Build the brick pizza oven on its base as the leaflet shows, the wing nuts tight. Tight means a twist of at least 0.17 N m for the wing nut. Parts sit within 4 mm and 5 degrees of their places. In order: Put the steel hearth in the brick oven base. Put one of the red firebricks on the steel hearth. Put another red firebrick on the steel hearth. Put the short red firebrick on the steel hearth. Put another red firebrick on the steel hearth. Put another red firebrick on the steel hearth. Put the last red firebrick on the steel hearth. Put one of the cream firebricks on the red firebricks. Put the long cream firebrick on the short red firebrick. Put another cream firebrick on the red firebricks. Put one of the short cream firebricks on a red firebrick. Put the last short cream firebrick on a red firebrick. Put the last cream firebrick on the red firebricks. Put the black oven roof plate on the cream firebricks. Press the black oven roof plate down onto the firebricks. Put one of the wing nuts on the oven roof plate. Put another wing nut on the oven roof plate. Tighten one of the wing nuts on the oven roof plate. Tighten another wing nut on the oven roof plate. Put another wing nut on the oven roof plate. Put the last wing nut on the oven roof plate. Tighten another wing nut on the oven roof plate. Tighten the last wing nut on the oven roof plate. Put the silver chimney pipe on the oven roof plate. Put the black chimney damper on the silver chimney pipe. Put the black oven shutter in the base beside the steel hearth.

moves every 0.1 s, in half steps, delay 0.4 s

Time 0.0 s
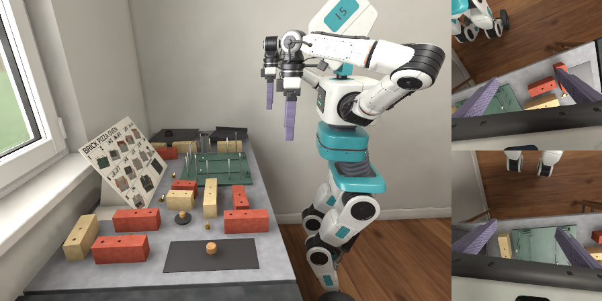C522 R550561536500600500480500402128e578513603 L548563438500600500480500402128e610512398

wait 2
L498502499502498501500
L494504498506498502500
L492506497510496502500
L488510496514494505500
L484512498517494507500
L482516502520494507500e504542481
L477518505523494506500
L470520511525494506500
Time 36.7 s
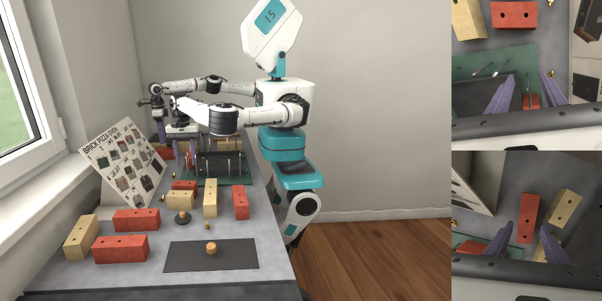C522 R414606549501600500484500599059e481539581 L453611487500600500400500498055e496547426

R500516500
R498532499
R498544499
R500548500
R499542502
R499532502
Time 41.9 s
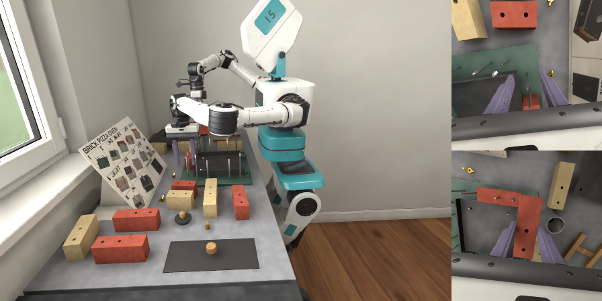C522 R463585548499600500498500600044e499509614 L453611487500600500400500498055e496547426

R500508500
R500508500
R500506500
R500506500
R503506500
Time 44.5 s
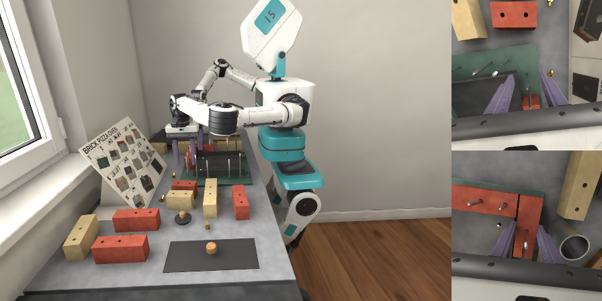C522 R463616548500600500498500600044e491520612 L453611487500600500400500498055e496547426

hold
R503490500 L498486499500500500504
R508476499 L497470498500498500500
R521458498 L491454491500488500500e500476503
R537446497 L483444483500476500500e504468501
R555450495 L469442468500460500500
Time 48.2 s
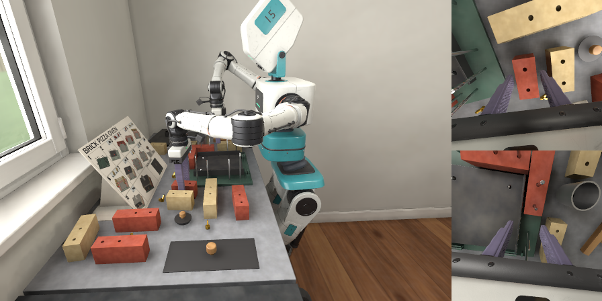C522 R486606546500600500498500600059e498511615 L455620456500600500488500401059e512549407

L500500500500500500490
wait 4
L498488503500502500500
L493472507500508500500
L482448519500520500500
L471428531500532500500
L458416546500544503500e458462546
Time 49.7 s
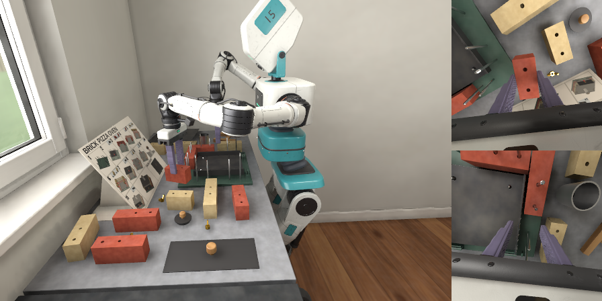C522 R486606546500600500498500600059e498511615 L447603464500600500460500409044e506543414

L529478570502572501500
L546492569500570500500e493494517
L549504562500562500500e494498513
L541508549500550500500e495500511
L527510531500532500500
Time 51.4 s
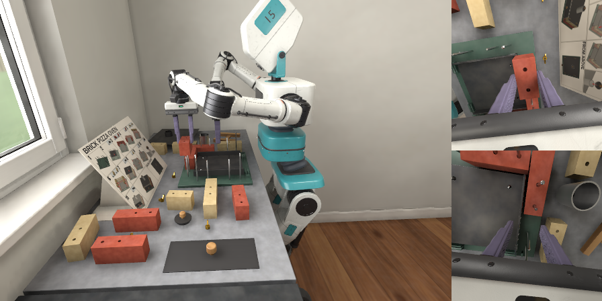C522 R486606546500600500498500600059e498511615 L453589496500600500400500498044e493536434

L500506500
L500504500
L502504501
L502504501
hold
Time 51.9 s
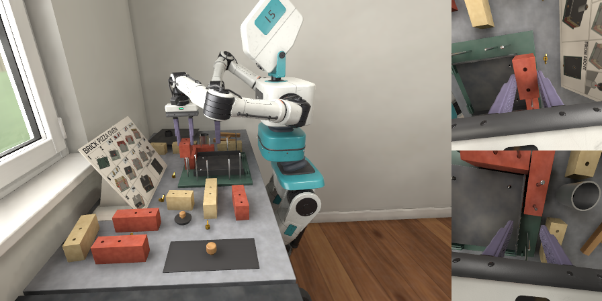C522 R486606546500600500498500600059e498511615 L453592496500600500400500498044e493537434

hold
hold
hold
L500510500
L500524500
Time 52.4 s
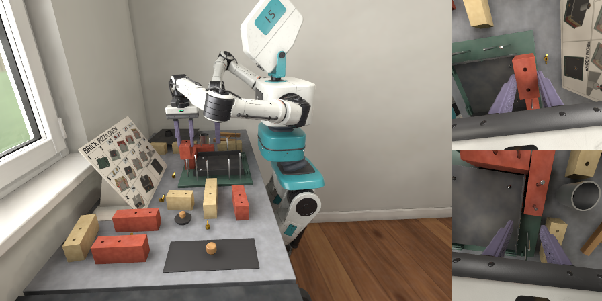C522 R486606546500600500498500600059e498511615 L453594497500600500400500498044e493538434

L501542498
L500556500
L500562500
L500560500e499526494
L500554500e498518499
L502544501
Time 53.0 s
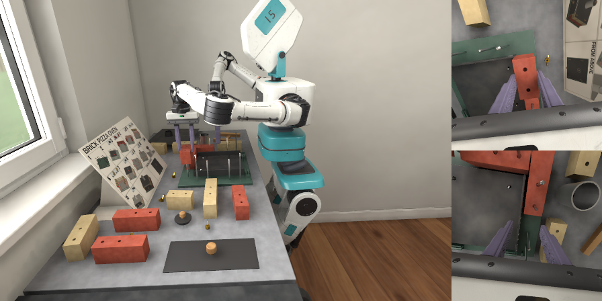C522 R486606546500600500498500600059e498511615 L453601496500600500400500497044e493541433

L502526501
L500512500500500500515
hold
hold
hold
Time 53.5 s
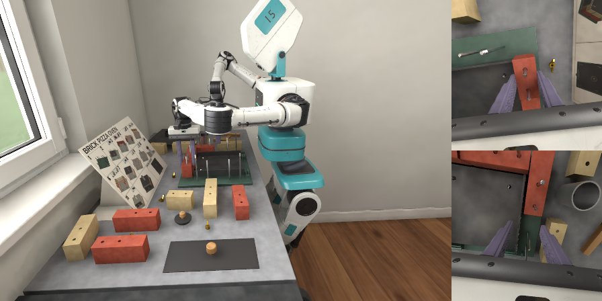C522 R486606546500600500498500600059e498511615 L453616497500600500400500498044e492548432

hold
hold
hold
hold
L500486500
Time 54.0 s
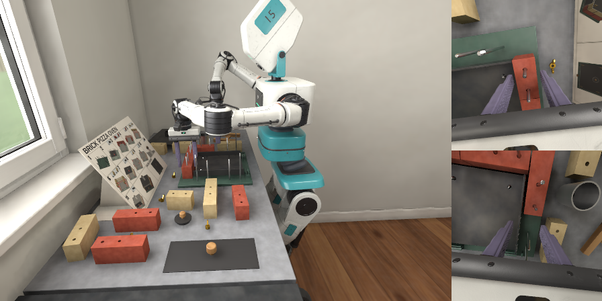C522 R486606546500600500498500600059e498511615 L453617496500600500400500498059e492549432

L501470498500500500492
L498452489500494500500
L491440474500486500500
L481438450500474500500
L476446427500462500500
L468458404500450500500e529480459
L462470390500442500500e532482459
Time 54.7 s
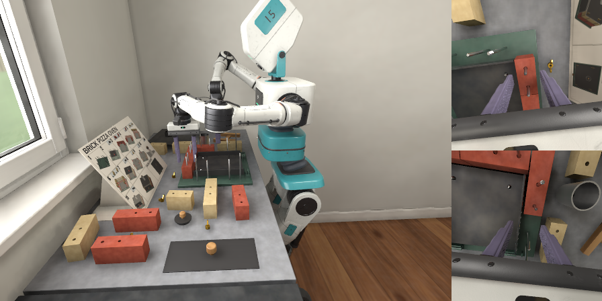C522 R486606546500600500498500600059e498511615 L453609495500600500400500494055e493546432

L461478385498440499500
L460482384498440499500
L460490384500440500500
L460500384499440502500
L461512385497440500500e507502490
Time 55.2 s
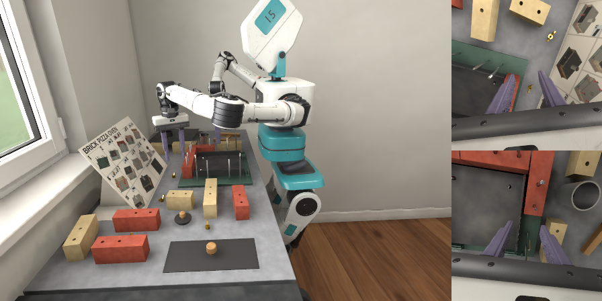C522 R486606546500600500498500600059e498511615 L444597471500600500412500452051e500540422

L460522386497440500500e502504497
L459526388499440502500e495508504
L461528389499442502500e485510514
L465528404499450502500
L471528423499460502500
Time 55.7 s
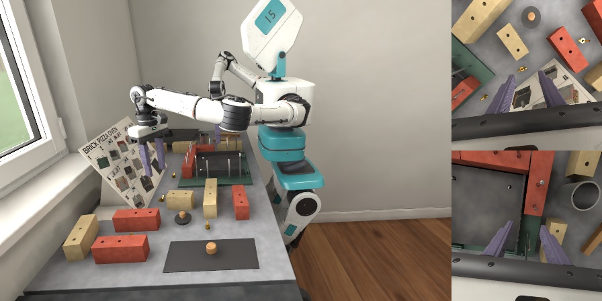C522 R486606546500600500498500600059e498511615 L434597438501600500453501412051e504541416

L480524452497474500500
L488518475497486500500
L494510491
L498504496
hold
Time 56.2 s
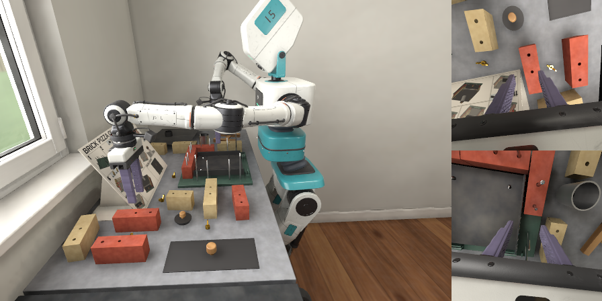C522 R486606546500600500498500600059e498511615 L425604412500600501499501400051e500544421

hold
L499510502
L499522502
L499538502
L499548502
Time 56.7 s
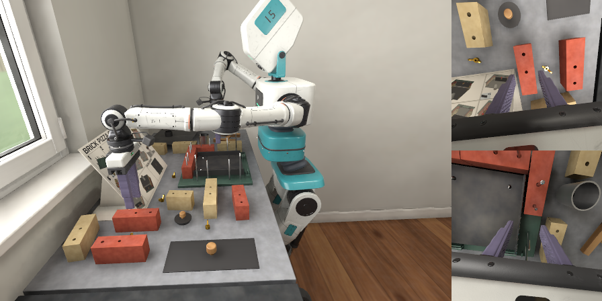C522 R486606546500600500498500600059e498511615 L424606410500600500502500400051e498545424

L500546500499500502500
L500538500
L499526502
L499516502
hold
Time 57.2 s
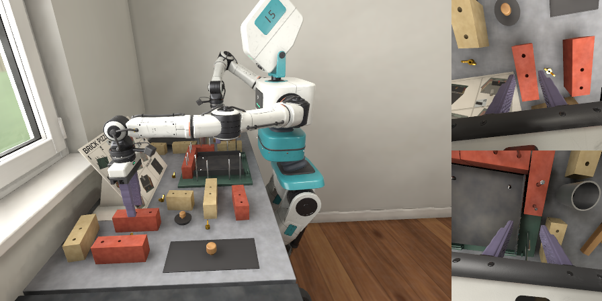C522 R486606546500600500498500600059e498511615 L424615411500600500502500400051e498549423

hold
L501500498500500500460
L500500500500500500460
L500500500500500500460
L500500500500500500460
L500500500500500500490
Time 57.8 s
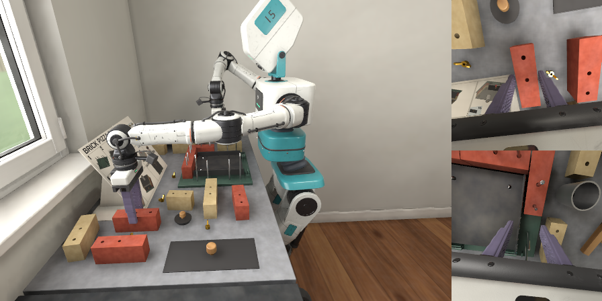C522 R486606546500600500498500600059e498511615 L424620411500600500502500400051e499552422

L500500500500500500490
L500500500500500500490
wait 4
L501488498
L503472495
L506444487
L513424485
L522408486e517452483
L530406496
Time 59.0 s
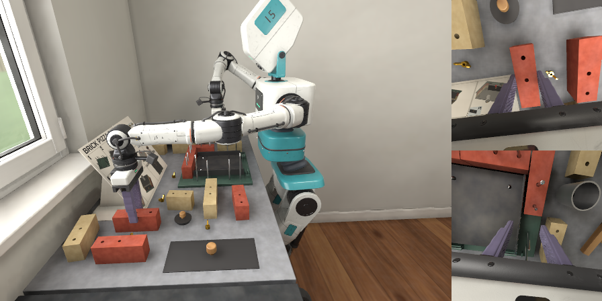C522 R486606546500600500498500600059e498511615 L424620410500600500502500400044e499552421

L539418520
L544436548
L549452573
L552462593
L553466601e524488483
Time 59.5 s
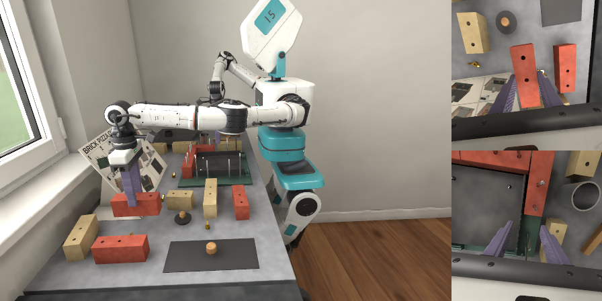C522 R486606546500600500498500600059e498511615 L429600407500600499502499400044e503542417

L554468604e513488492
L553472606e506486499
L552476607e499486504
L550480609e488486514
L548482612e481486521
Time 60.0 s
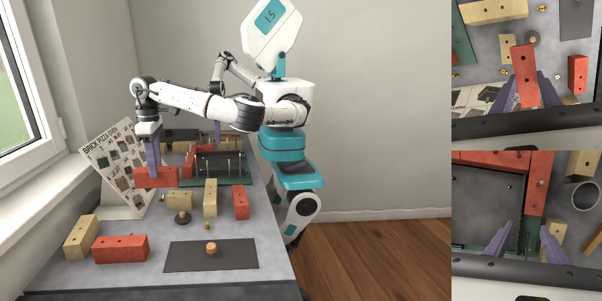C522 R486606546500600500498500600059e498511615 L442588428499600499502499400044e513539409

L545486610e476482527
L542488608e473482532
L535494593e473486532
L525500572e476492527
L517504546e485496518
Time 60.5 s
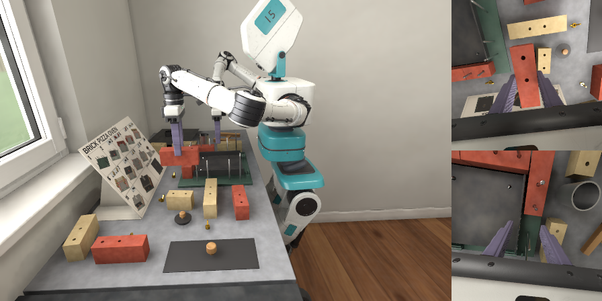C522 R486606546500600500498500600059e498511615 L456583456499600499502499400044e512535410

L509506526e491500509
L504502512e498498503
hold
hold
hold
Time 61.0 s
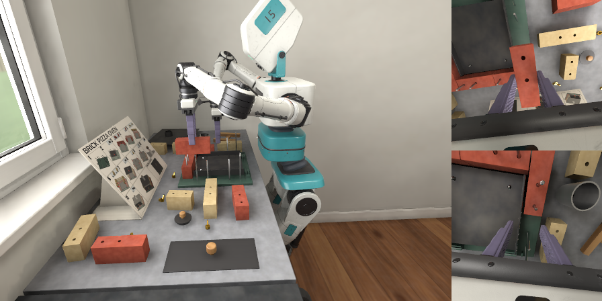C522 R486606546500600500498500600059e498511615 L464582478499600499502499400044e506532418

hold
L502500501
L502504501501500498500
L500504500
L500504500
L500504500
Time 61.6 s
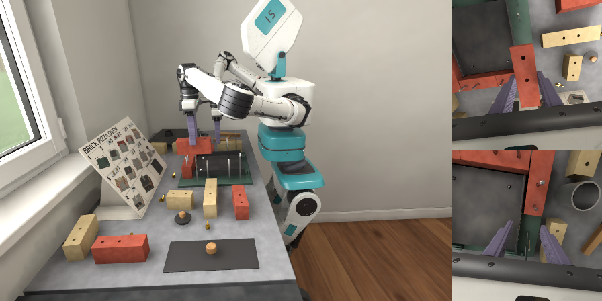C522 R486606546500600500498500600059e498511615 L465583479500600500502500400044e505532418

L500506500
L500506500
L500506500
L502506501
L502508501
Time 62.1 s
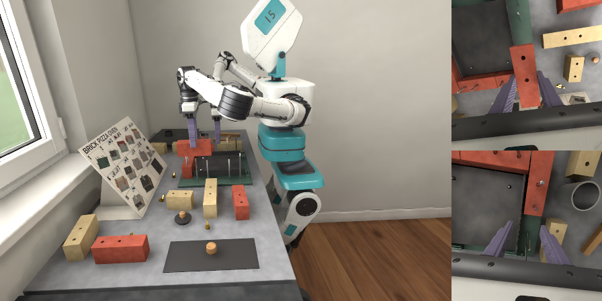C522 R486606546500600500498500600059e498511615 L465586479500600500502500400044e505533418

L502508501
L500506500
L500506500
L500506500
L500506500
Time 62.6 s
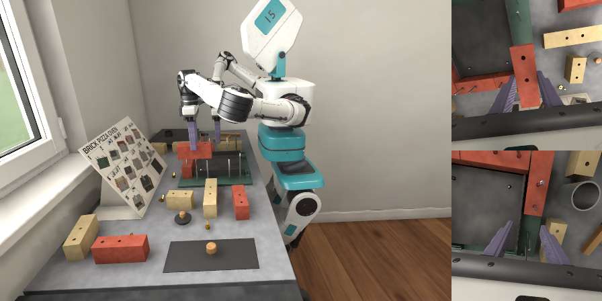C522 R486606546500600500498500600059e498511615 L465589479500600500502500400044e505534417

L500506500
L503508500
L503504500
hold
L499496502
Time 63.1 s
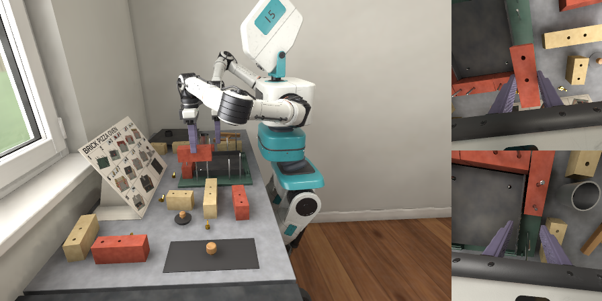C522 R486606546500600500498500600059e498511615 L465592479500600500502500400044e505536417

hold
hold
L502508501
L502524501
L501542498
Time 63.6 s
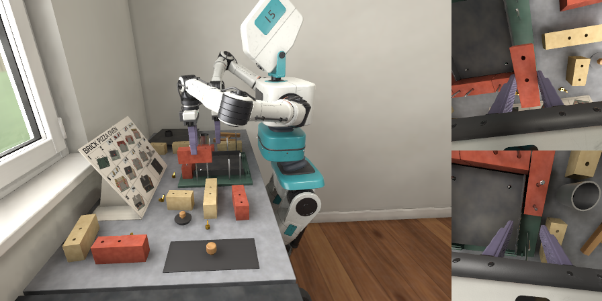C522 R486606546500600500498500600059e498511615 L465593479500600500502500400044e505537417

L501554498
L500558500
L502558501e500518497
L502552501
L500540500
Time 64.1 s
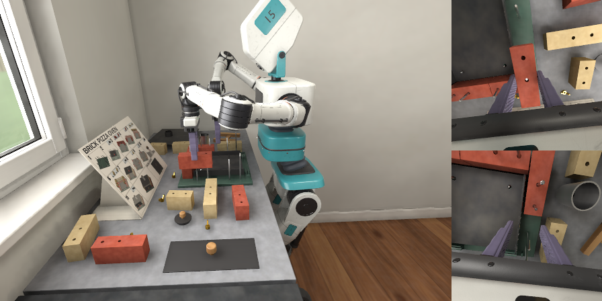C522 R486606546500600500498500600059e498511615 L465601479500600500502500400044e505539416

L501524498
L500514500500500500514
L500504500500500500511
hold
hold
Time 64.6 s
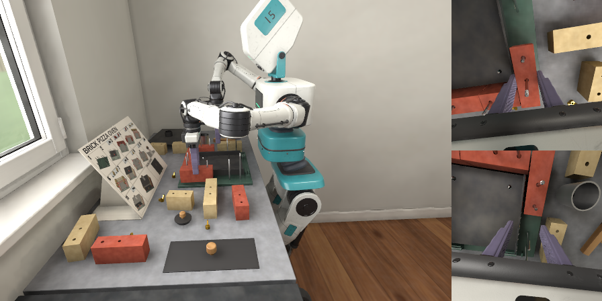C522 R486606546500600500498500600059e498511615 L465616479500600500502500400044e504545416

hold
hold
hold
L502500501500500500507
hold
L500500500
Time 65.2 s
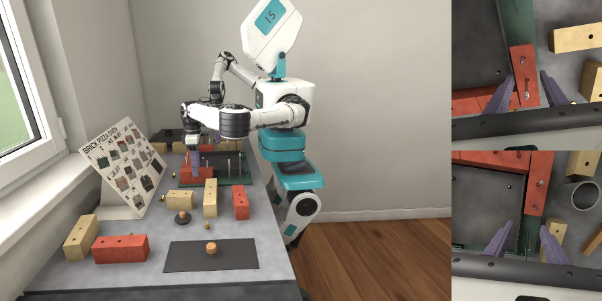C522 R486606546500600500498500600059e498511615 L465617479500600500502500400058e504546416

hold
hold
R500486500e506488502 L500488500
R496470499 L500472500500500500504
R483454500 L500446500
R466442500 L501426498
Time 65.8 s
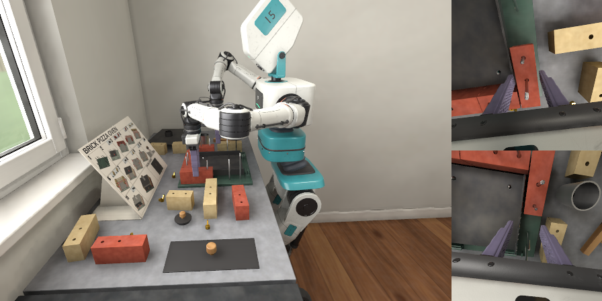C522 R486606546500600500498500600059e498511615 L465617479500600500502500400055e504546415

R441436497 L506414495500506500500
R419440497 L512414486500512500500
R406468497 L525434471500526500500
R402498497 L540462457498540499500
R404532498 L554492440498554499500e559504448
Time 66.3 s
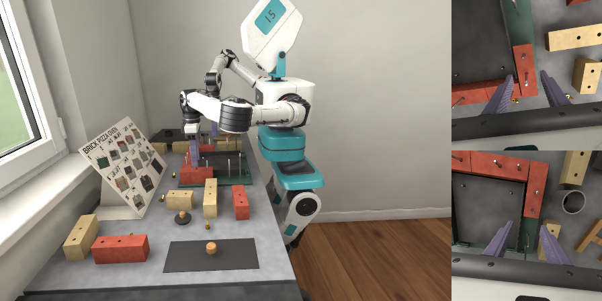C522 R481594546500600500498500600059e500508616 L465603479500600500502500400059e505542416

R408558499 L564512430500566500500
R421568498e467542467 L569522424498570499500
R433566497e472538470 L570524422498572499500
R452550498e481530479 L573524421500572497500
R471530499 L573524421500572497500
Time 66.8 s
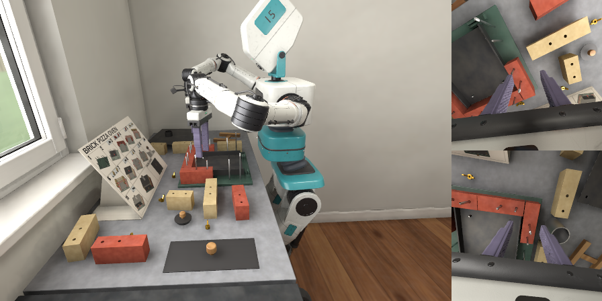C522 R455593545501600500498500600059e494513609 L476592468499600500465500406059e514538408

R486514500 L571526423498572499500
L566526427498568499500
L557526437498558499500
L545526451498546499500
L529522469498530499500
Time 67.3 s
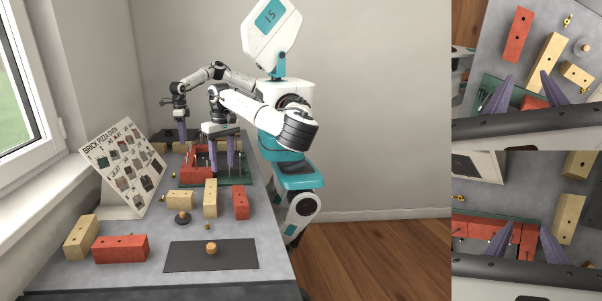C522 R441605545500600500498500600059e487523602 L495599446499600501414500449059e542547393

L516516484498516499500
L506508492498508499500
hold
L500500500
hold
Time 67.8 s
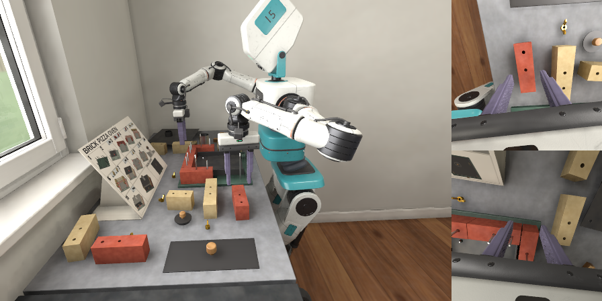C522 R441606545500600500498500600059e487523602 L508605433500600500400500490059e567553390

L499502502
L497510500
L500522500
L500536500
L500546500
L500544500
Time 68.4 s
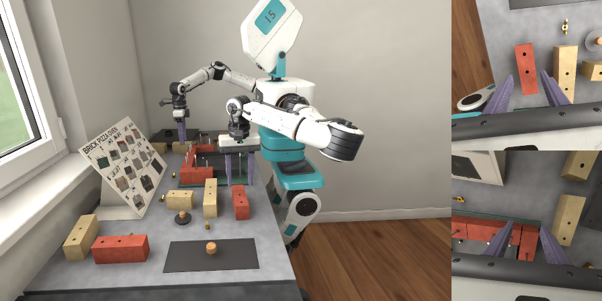C522 R441606545500600500498500600059e487523602 L508606433500600500400500493059e569554391

L500538500
L500526500502498501500
L500514500
L498506499
L500502500
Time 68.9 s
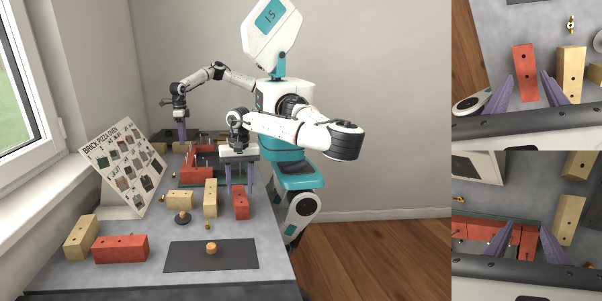C522 R441606545500600500498500600059e487523602 L508616433500600500400500492059e570554391

hold
L500500500500500500460
L500500500500500500460
L500500500500500500460
L500500500500500500460
L500500500500500500490
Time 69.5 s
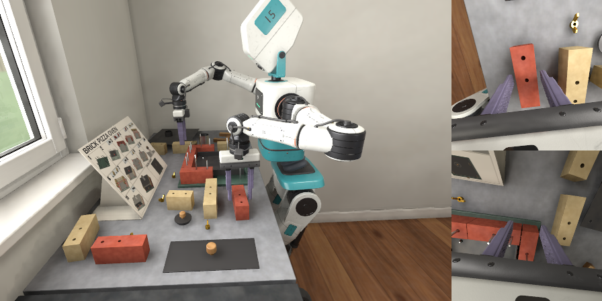C522 R441606545500600500498500600059e487523602 L508620433500600500400500492059e571554391

L500500500500500500490
L500500500500500500490
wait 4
L500486500
L500470500
L499442502
L498418506
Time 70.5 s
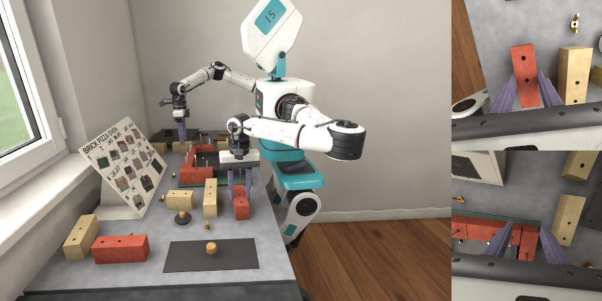C522 R441606545500600500498500600059e487523602 L508620433500600500400500492044e571554391

L498408520500494500500
L497410539500484500500
L493426566500476500500
L492442587500468500500e398468509
L491452604500462500500e383454520
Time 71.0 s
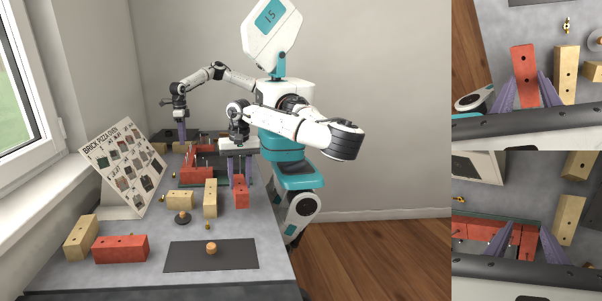C522 R441606545500600500498500600059e487523602 L508606433500600500400500491044e569553391

L491458614500458500500e375442534
L490460618500458500500e374436550
L490462618503456500500e385434566
L492464619503456500500e396434578
L492466619502456501500e408432589
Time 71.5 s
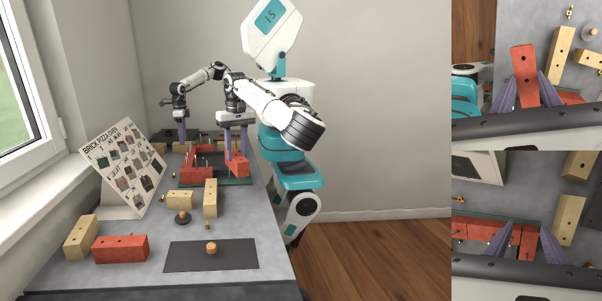C522 R441606544500600500498500600059e487523602 L506589455500600499407499463044e545546392

L491472621502456501500e421434598
L490480622503456500500e433440605
L490490622503456500500e444446610
L490496622502454501500e455452613
L488500624502454501500e464460617
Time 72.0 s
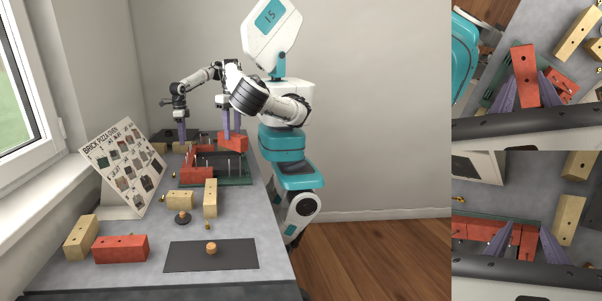C522 R441606545500600500498500600059e487523602 L503580487500600499430499429044e514528411

L488502624502454501500e474466616
L488502621503454502500e486472617
L489502617503456502500e495480611
L490506601502464501500e498490596
L491510582502472501500e502496577
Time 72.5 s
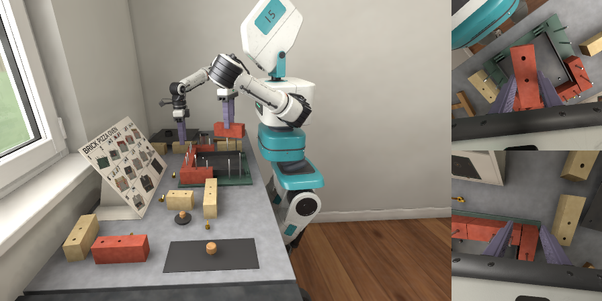C522 R441606545500600500498500600059e487523602 L501579520501600499465499406044e499514443

L495510553503480502500
L496508529503488502500
L496504512
hold
hold
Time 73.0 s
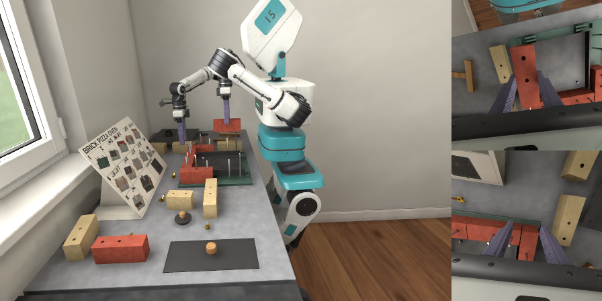C522 R441606545500600500498500600059e487523602 L498582547500600499498499400044e497509471

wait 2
L500498500
L500500500500498500500
L500502500
L500504500
L502506501
